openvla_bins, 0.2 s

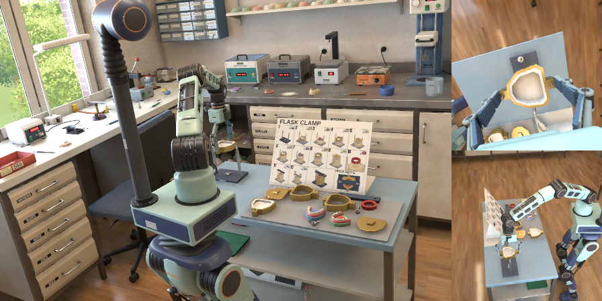R -9 -26 2098, 13 93 35, 50 -37 79, 123. Base. Camera 893, -13 -92 -36

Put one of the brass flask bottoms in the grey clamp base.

133 162 141 128 128 128 211 128 128 128
